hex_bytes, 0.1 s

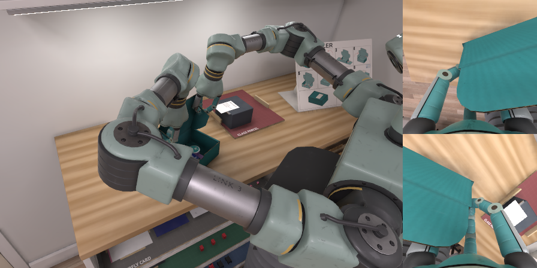R 12 492 758, -21 96 15, 67 3 74, 0, tips 0 -9 145, 5 2 145, -4 4 147. L -94 496 605, -21 97 15, 47 -3 88, 0, tips 0 9 145, 4 -3 145, -5 -3 146. Base. Camera 650, 2 62 79, 100 -3 0

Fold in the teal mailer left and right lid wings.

76E81884C83E93380BD998008008008008008008008008007757E58457D69267FCDD1800800800800800800800800800800800800
